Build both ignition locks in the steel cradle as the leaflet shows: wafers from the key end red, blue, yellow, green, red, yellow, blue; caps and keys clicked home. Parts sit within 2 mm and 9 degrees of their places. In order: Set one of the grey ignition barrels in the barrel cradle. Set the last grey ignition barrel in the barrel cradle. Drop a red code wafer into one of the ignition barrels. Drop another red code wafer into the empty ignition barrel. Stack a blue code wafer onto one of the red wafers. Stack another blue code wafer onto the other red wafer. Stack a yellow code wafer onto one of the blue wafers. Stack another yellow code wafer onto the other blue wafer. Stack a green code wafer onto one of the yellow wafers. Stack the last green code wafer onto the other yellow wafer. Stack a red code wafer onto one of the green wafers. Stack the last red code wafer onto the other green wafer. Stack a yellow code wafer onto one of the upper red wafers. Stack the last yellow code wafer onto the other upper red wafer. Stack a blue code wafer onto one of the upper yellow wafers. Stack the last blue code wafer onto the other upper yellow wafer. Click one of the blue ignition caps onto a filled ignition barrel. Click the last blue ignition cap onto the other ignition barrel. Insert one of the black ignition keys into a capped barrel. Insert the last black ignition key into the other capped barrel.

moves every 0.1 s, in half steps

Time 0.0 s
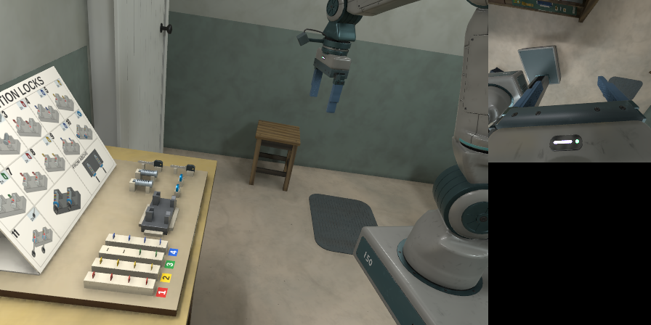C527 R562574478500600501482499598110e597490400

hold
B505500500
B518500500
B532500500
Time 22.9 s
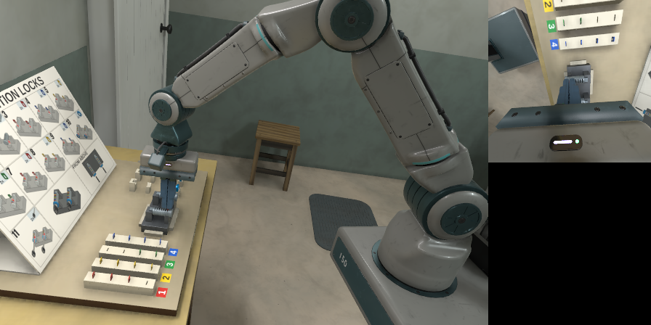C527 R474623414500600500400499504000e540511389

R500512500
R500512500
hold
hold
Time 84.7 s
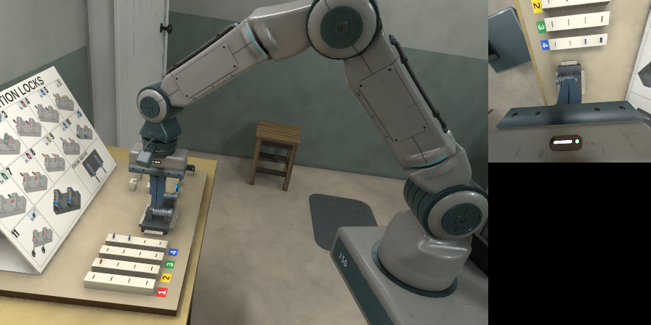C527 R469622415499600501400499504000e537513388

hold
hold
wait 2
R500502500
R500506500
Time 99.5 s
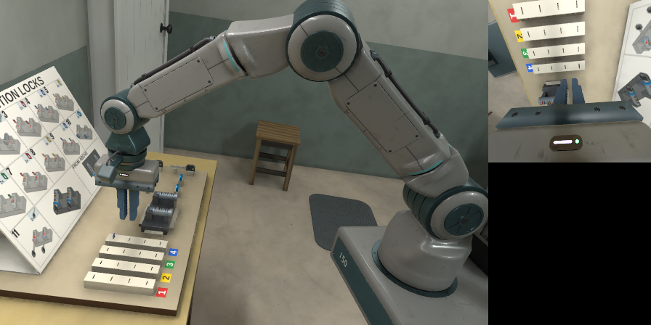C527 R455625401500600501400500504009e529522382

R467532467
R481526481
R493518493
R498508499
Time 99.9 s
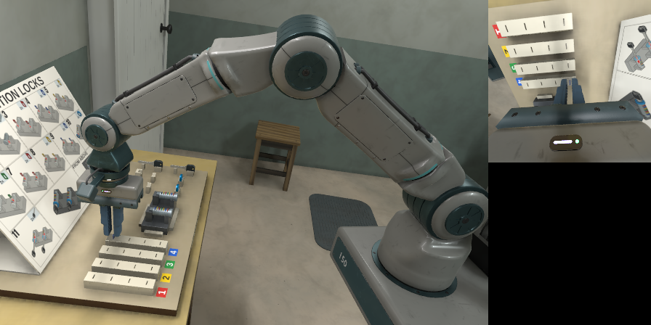C527 R450630396500600501400500504009e525528380

hold
hold
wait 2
R500506500
R500510500
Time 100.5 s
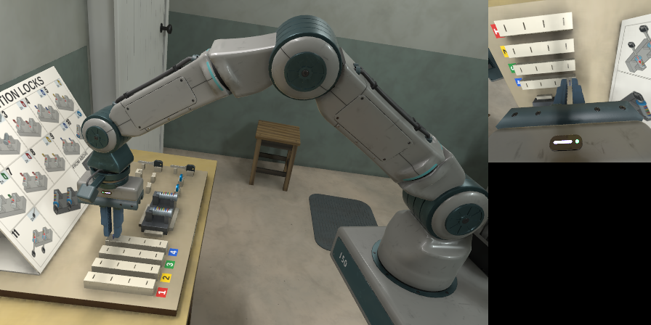C527 R450631396499600501400499504009e525528380

hold
R499502502
R499500502502500501491
hold
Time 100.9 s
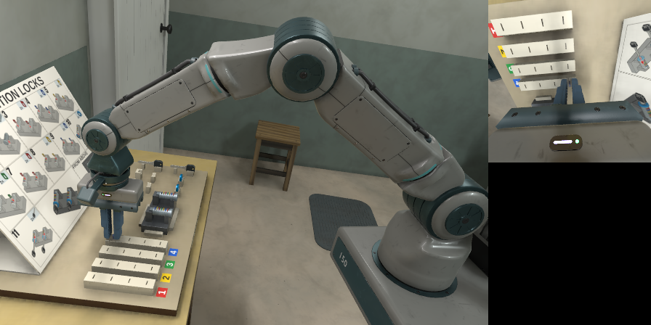C527 R450632397499600501400499504009e524528380

hold
hold
R502498501
R500488500
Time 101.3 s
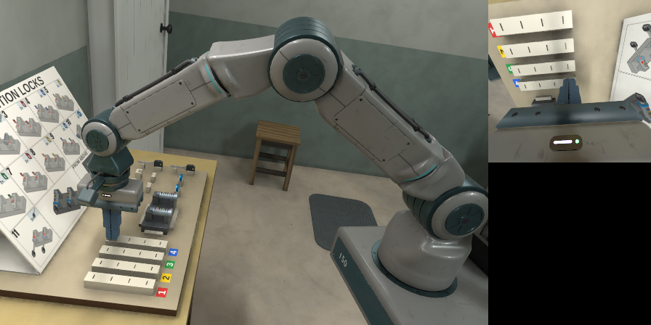C527 R450632396499600502400499504000e524528380

R502474504
R511458519
R523448541
R533454562e528464523
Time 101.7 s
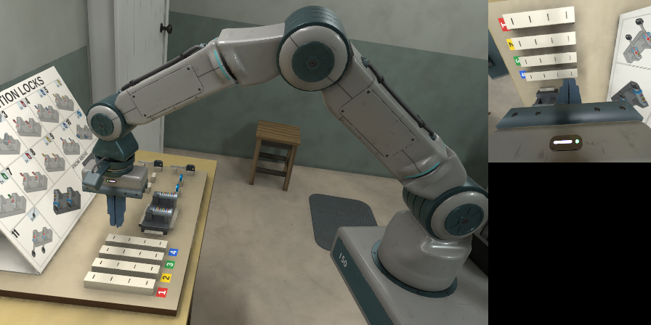C527 R452624401499600502400499504001e528523382

R540470574e526470529
R543486578498500499500e522476536
R543496580e518480538
R543500580e517484537
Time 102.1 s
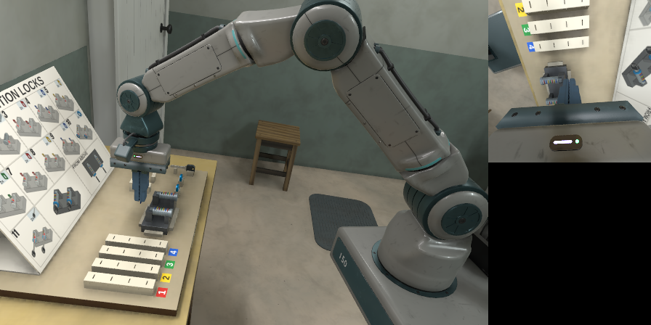C527 R461620417499600501400499504001e533518389

R543504578
R533502562
R523504541
R511506519
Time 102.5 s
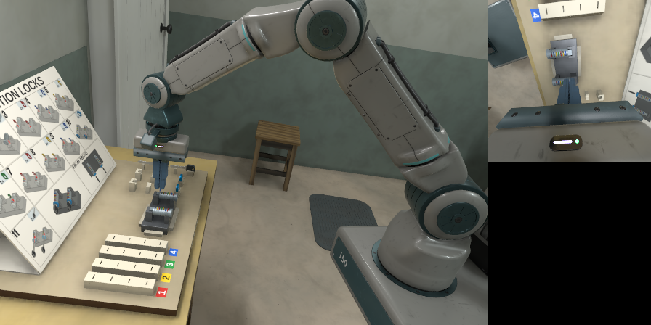C527 R468621430499600501400499504000e535516396

R503508507
R499506502502500501500
hold
hold
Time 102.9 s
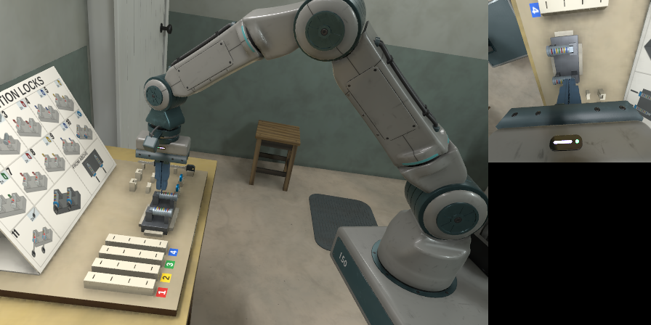C527 R468622431499600502400499504000e535516396

hold
hold
R501500498
R501502498
R500506500
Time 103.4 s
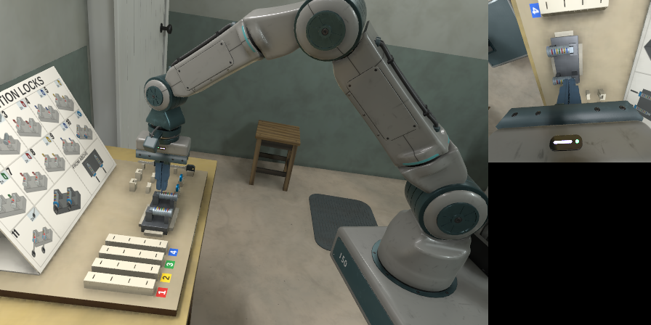C527 R468622431499600502400499504000e535516396

R500510500
R500512500
R501512498
R500510500
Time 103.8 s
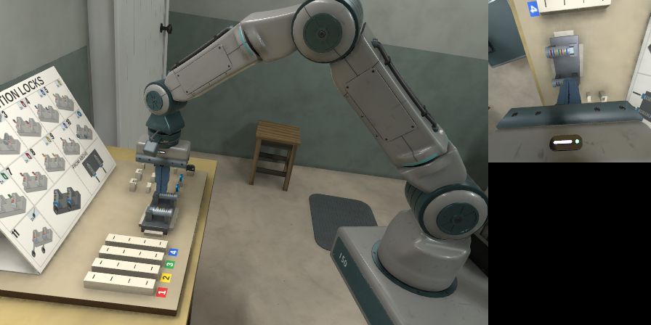C527 R468625431499600502400499504000e534517396

hold
hold
hold
R500500500498500499510
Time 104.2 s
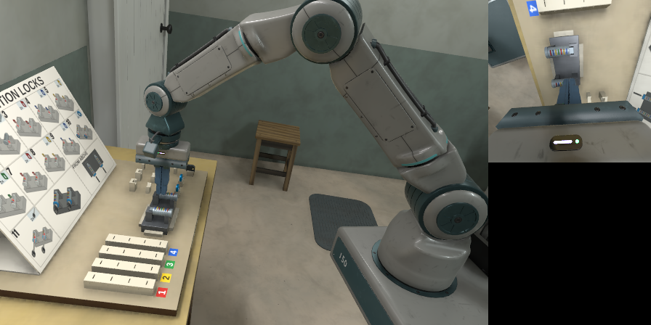C527 R468625431499600502400499504003e534517396

R500500500498500499509
hold
hold
R501496498
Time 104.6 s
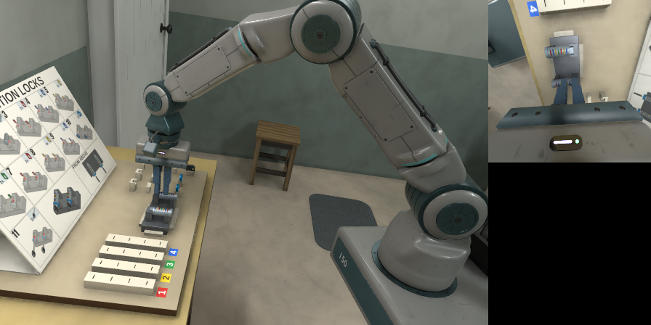C527 R468625431499600501400499504009e534518397

R500490496
R500486496500506500523
R502490501502520501500
R503496509502532501500
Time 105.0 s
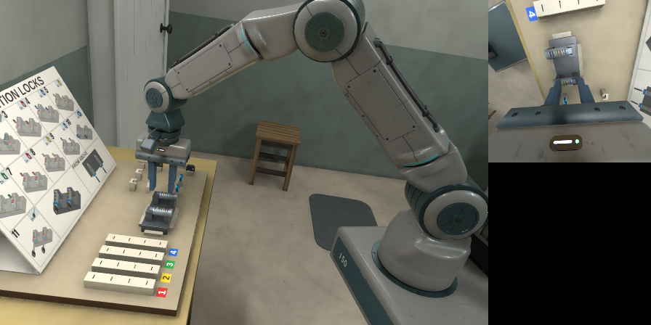C527 R468623431499600502401499513032e535517396

R507498514500536500500
R506498516498536499500
R508498517500536500500
R506500516500536500500
